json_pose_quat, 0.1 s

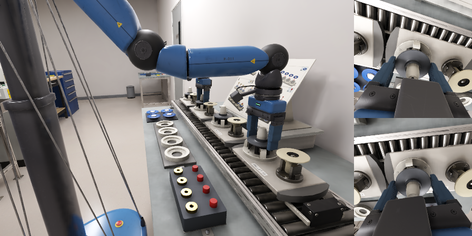R 615 -329 84, -1 0 -100, 10 -100 0, 77. L 611 196 84, 0 0 -100, 10 -100 0, 77. Base. Camera 282 -776 322, 17 93 -31, 98 -19 -3
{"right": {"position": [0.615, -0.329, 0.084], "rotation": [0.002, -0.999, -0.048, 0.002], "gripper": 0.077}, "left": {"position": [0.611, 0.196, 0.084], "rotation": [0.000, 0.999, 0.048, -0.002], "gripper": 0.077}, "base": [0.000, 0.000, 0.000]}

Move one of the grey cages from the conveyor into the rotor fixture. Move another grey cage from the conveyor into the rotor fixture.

{"right": {"position": [0.615, -0.329, 0.106], "gripper": 0.065}, "left": {"position": [0.611, 0.196, 0.106], "rotation": [0.001, 0.999, 0.048, -0.001], "gripper": 0.065}}
